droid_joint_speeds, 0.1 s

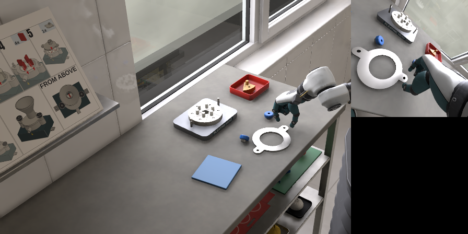R joints -36 52 126 5 -62 69, 309 -404 36, 0 0 -100, 88 -48 0, 25, tips 15 19 124, 15 74 125, 7 44 74, -10 40 66, -22 39 59. Torso joints 448. Base. Camera 272 897 972, 26 -78 -57, -96 -26 -8

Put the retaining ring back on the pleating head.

[0.00, 0.00, 0.00, 0.00, 0.00, 0.00, 0.74, 0.000, 0.000, 0.000, 0.000, 0.000, 0.000, 0.000, 0.000, 0.000, 0.000, 0.000, 0.000, 0.000, 0.000, 0.000, 0.000, 0.000, 0.000, 0.00]
